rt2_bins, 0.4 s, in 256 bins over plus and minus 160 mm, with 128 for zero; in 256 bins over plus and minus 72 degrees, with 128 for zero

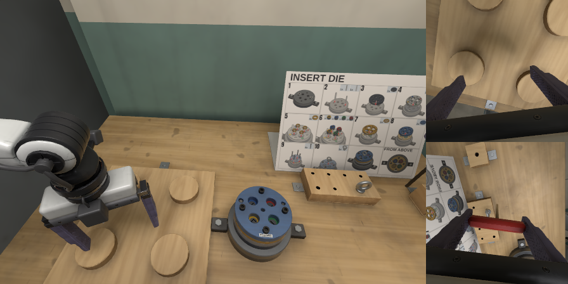R 426 -420 231, 1 -1 -100, -92 38 -1, 95. L 326 203 71, 0 0 -100, 38 -92 0, 128. Base. Camera 153 3 499, 73 3 -68, 3 -100 0

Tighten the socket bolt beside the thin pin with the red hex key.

0 114 209 128 128 128 209 85 128 128 128 128 128 128 0 128 128 128
